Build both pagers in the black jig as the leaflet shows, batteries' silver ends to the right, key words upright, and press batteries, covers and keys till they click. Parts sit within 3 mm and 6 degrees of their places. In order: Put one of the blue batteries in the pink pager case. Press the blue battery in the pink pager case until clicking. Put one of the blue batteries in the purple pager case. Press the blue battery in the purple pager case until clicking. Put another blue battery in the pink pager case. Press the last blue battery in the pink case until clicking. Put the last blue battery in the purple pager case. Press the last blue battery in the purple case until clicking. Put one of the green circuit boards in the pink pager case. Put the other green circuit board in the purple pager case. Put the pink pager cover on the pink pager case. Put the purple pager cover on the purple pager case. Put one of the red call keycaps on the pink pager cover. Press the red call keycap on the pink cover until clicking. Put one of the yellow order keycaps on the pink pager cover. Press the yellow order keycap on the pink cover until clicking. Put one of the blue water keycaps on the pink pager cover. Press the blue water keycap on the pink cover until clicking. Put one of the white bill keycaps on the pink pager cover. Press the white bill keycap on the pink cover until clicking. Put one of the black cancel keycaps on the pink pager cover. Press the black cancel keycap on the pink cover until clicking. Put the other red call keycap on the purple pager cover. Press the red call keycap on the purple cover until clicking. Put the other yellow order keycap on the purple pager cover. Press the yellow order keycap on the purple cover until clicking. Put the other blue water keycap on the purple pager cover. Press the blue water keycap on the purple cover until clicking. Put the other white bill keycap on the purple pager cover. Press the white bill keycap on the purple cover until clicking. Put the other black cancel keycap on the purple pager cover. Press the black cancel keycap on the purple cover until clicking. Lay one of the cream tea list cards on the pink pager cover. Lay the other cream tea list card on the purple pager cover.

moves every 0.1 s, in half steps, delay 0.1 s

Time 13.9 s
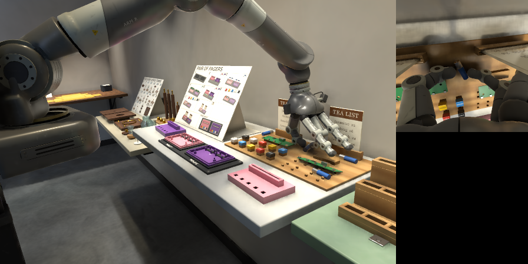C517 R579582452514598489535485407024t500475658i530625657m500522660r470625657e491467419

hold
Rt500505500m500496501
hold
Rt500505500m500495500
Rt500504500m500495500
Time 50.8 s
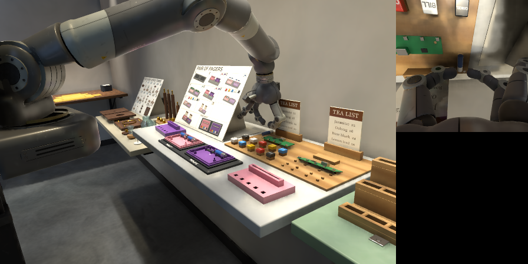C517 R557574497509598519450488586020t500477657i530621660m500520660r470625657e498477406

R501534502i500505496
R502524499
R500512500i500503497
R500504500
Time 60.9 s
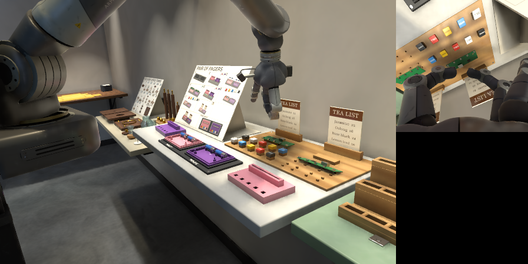C517 R554557465504598517494483598021t500477658i530624657m500521660r470621660e486451390

R540562516492440502500
R522560512494456500500
R510544507498478499500
R502524501499492498500
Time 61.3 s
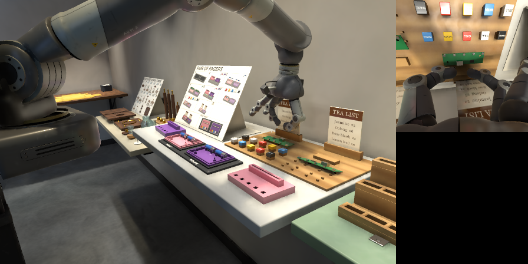C517 R563569468494599511455487588021t500477658i530624657m500521660r470621660e495469399

R502510499
hold
hold
hold
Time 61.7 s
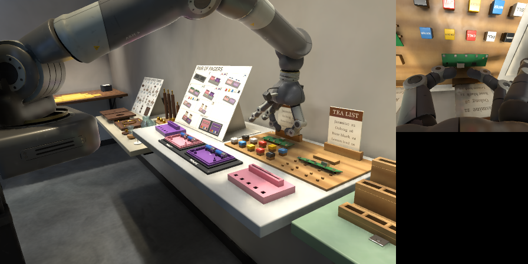C517 R563573468494599511451488586021t500477658i530624657m500521660r470621660e496471400

hold
R500502500
R500516500
R498530501
R500530500
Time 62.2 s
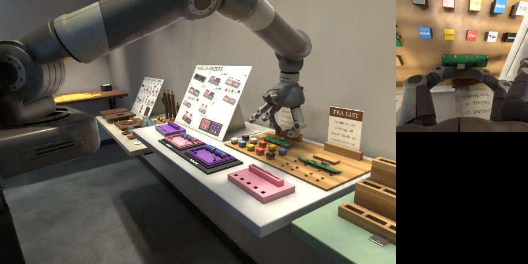C517 R563575468494599511451488587021t500477658i530624657m500521660r470621660e497472400

R499520498e507516496
R499510498
R500504500
hold
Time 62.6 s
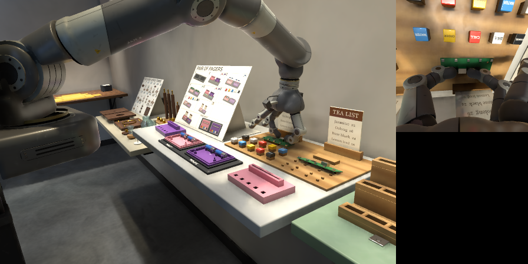C517 R563579468494599511451488587021t500477658i530624657m500521660r470621660e498475400

hold
hold
Rt500504500m500495500r500503497
hold
Rt500504500m500495500
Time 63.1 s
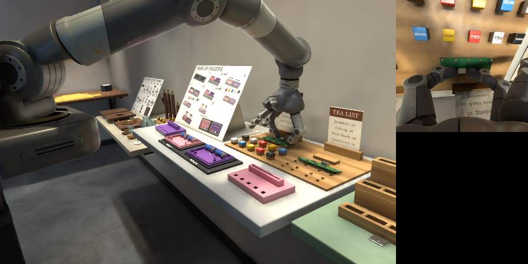C517 R563579468494599511451488587018t500478658i530624657m500519661r470621660e498475400

Rt500504499m500494499
Rt500504499m500494499
Rt500500499m500498499
Rt500502498i500496503m500496497r500502498
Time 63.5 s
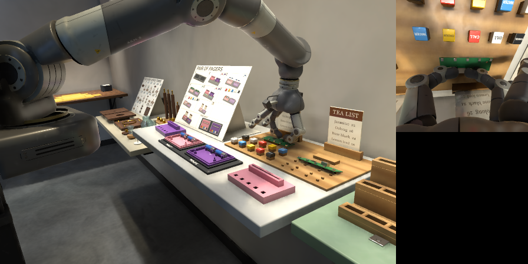C517 R563579468494599511451488587011t500481659i530624657m500515661r470620661e498475400

Ri500493506m500495497r500499500
R498498501t500504498i500493506m500494497r500498502
R498480499i500492506m500493497r500497502
R493458498t500505498i500492506m500492497r500498502
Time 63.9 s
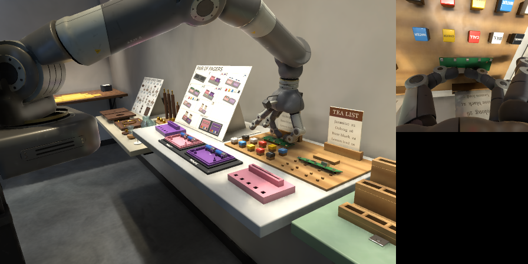C517 R563578468494599511451488587011t500481658i530618662m500515660r470616665e498474400

R478444496i500492506m500492496r500497502
R460442493t500506497i500492505m500491495r500498502
R447442488i500492505m500490495r500497502
R436444487i500492505r500495503
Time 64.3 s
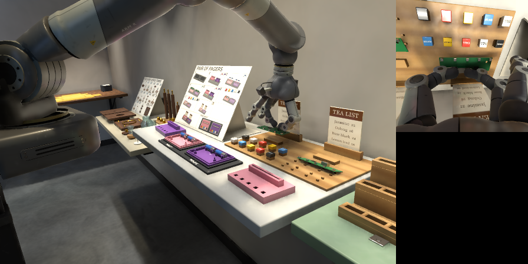C517 R557566467495599511451488587011t500481658i530608669m500514661r470612667e494465397

R425446484i500492505r500497502
R416446482e455434459
R410448484
R408452485
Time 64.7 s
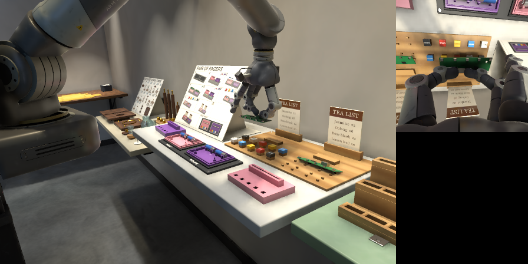C517 R540555463495599511451488587010t500481658i530600674m500514661r470605672e485450388

R404460492
R400468499
R398476506
R396484513
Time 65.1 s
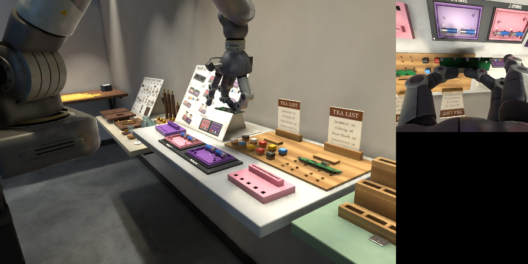C517 R519546462495599511451488587010t500481658i530599675m500514661r470606672e471435383

R397492519i500499500r500502499e457466502
R398498523e462472505
R398500523
R397502525i500498501
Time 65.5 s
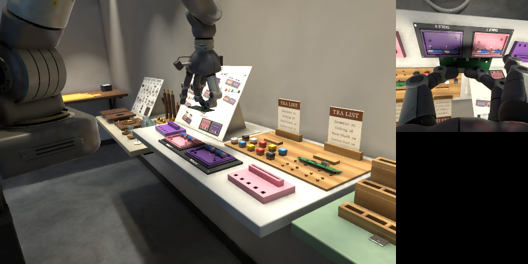C517 R496545466495599511451488587010t500481658i530598675m500514661r470607671e461427384

R401510532
R412524542
R444546553e537520542
R478566560501500502500e567542552
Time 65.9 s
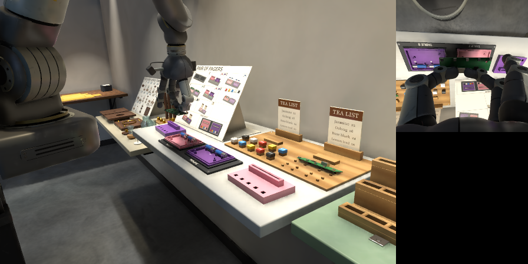C517 R476549474495599510451488587010t500481658i530597676m500514661r470608670e454422389

R501574556e569548559
R509572547e558546556
R510566535
R508558521
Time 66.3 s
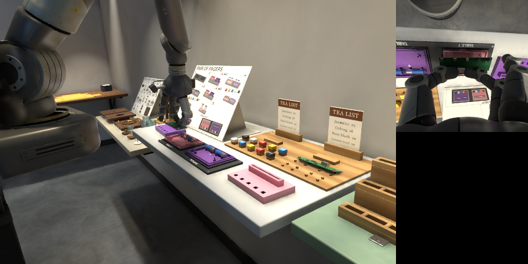C517 R475565485494599510452488587010t500481658i530596676m500514661r470608670e468431402

R507544510
R503532503
R500518500
hold
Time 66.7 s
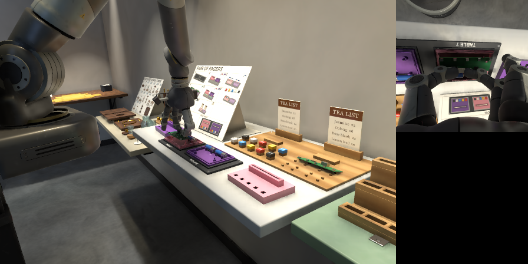C517 R476574487494599511452488587010t500481658i530596676m500514661r470608670e473437408

hold
hold
R500500500
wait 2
R498502501502502499500
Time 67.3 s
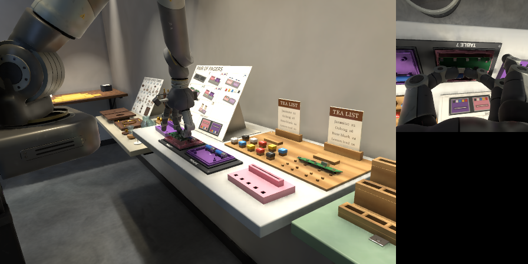C517 R476574487494599511452488587010t500481658i530596676m500514661r470608670e473438409

R498508501
R498512501
R500514500
R500512500
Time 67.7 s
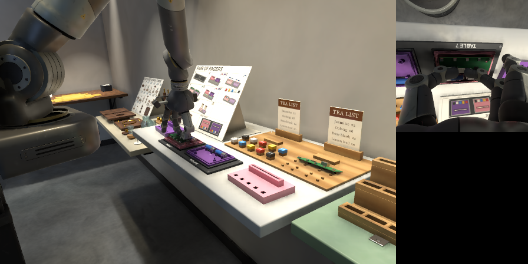C517 R476576487494599512452487587010t500481658i530596676m500514661r470608670e473438409

R500508500
R500504500
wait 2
Rt500504498i500499500m500492495
Rt500501500m500497499
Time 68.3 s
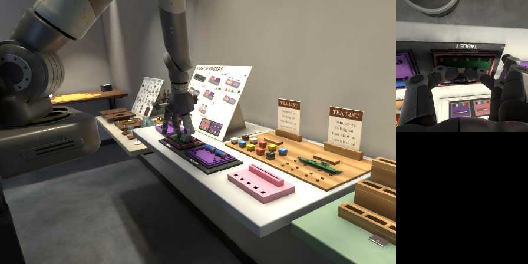C517 R476578487494599512452487587010t500481658i530596676m500514661r470608670e474439410

Rt500499500i500501500m500501500
Rt500498500i500501500m500502500
Rt500496500m500504500
Rt500495500i500509495m500507500r500506496
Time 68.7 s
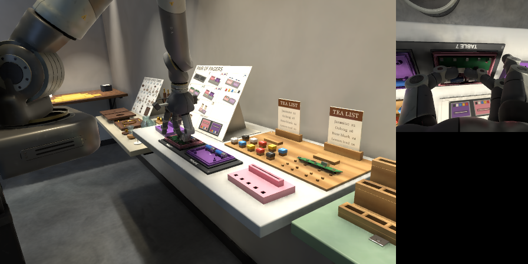C517 R476578487494599512452487587011t500480658i530597676m500515661r470608670e474439410

Rt500497500i500515491r500509494
Ri500520487r500512491
Ri500519487r500510491
Ri500514490r500509492
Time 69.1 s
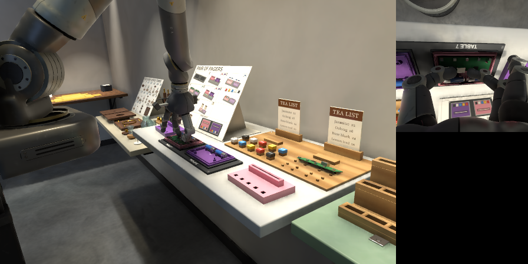C517 R476578487494599512452487587021t500476658i530609669m500521661r470615665e474439410

R500496500i500508493r500505496
R500476500t500501500i500504497r500503497
R500454500r500505496
R501432498m500499499r500504496
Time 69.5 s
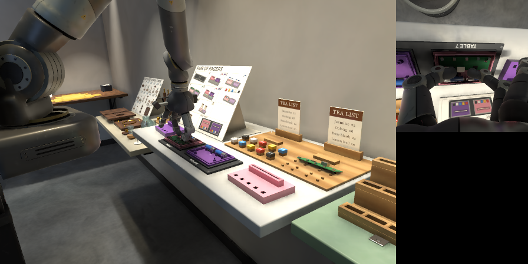C517 R476576488494599512452487587022t500476658i530623659m500522661r470621661e473438409

R509424493500508500500
R537444475498534501500e471470463
R566472454498560501500
R582492443498570501500
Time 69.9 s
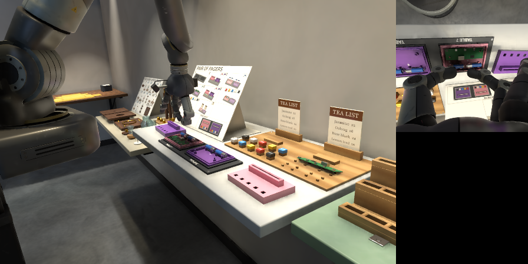C517 R479562485496599512462488592021t500477658i530624657m500521660r470624657e466431402

R582498443498572501500
R582500443498574501500
R584498443498574501500
R582500443498572501500
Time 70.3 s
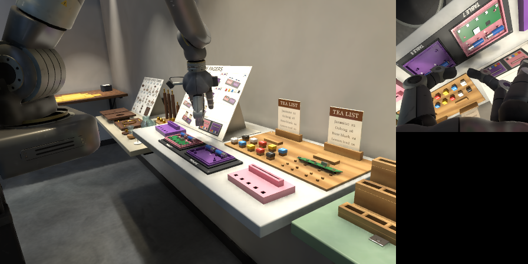C517 R497561473502599511516489598021t500477658i530624657m500521660r470624657e462427398

R582500443496572499500
R582500443496572499500e508506500
R582500445498572501500
R582500443498572501500
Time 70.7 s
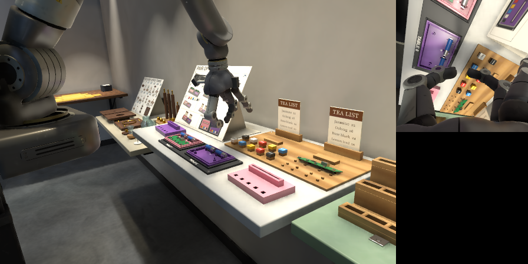C517 R516561460506600507566491575021t500477658i530624657m500521660r470624657e463428398

R582500443498570501500
R582498445500570500500
R582500443500572500500
R582500443498572501500
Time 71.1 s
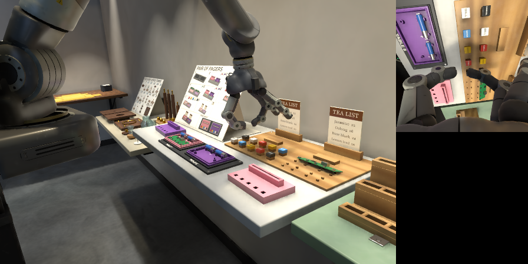C517 R534560448507600502596492529021t500477658i530624657m500521660r470624657e467431398

R582500445498572501500
R582500445500572500500e535534500
R582500443500572500500
R583500441500572500500
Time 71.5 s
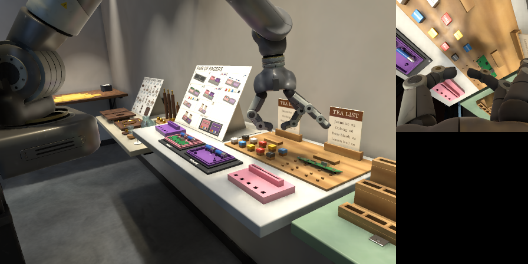C517 R552561436506600498596494473021t500477658i530624657m500521660r470624657e474437399

R582500445500570500500
R582504445500570500500
R578514446502568499500
R552540464502546499500
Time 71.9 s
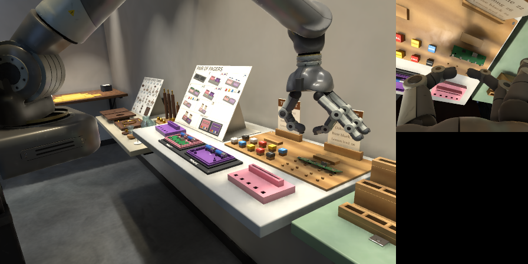C517 R570561423503600496568495427021t500477658i530624657m500521660r470624657e483448401

R524564483499520498500
R507560496
R501540502499500498500
R498518501
